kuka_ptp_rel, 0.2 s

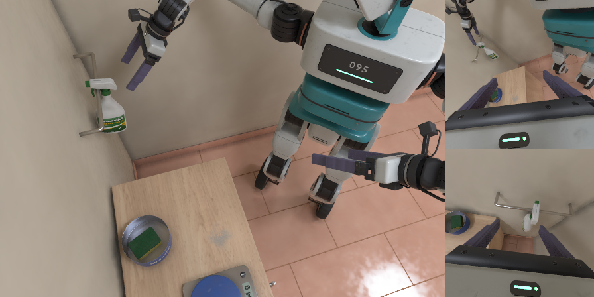R joints 88 108 -70 118 -114 82 54, 375 -622 372, 45 -46 -77, -71 -70 0, 110. L joints 71 36 -42 101 116 -92 109, 396 39 424, -22 -73 -65, -70 58 -42, 128. Torso joints 383. Camera 865 -33 1089, -46 -24 -86, -47 88 1

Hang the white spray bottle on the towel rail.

R: PTP_REL {A1 -0.05, A2 -0.62, A3 1.23, A4 2.20, A5 0.18, A6 2.15, A7 2.12}
